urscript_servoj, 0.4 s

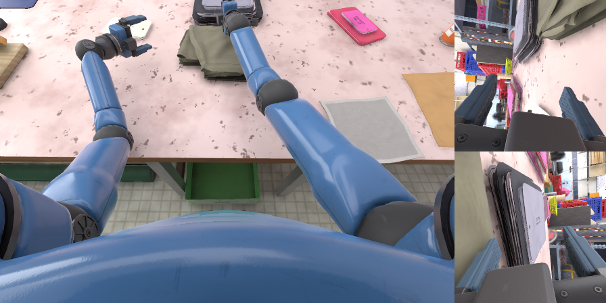R joints -16 65 30 -5 -20 -85, 928 14 124, 94 23 -26, 25 6 97, 90. L joints 22 46 63 64 -63 -151, 817 319 106, 81 -54 -22, -19 12 -98, 90. Torso joints 401. Base. Head 0 64. Camera 92 0 556, 43 0 -90, 0 -100 0
servoj([-0.2718, 1.1287, 0.5240, -0.0901, -0.3472, -1.4774]) # right
rq_move(11) # right
servoj([0.3827, 0.8015, 1.0929, 1.1242, -1.0986, -2.6370]) # left
rq_move(11) # left
set_torso([0.401])
set_base([0.000, 0.000, 0.0000])
set_head([0.0000, 1.1208])

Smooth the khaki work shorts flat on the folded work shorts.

servoj([-0.2328, 1.1357, 0.4727, -0.0495, -0.3020, -1.5198]) # right
set_base([0.000, 0.000, 0.0002])
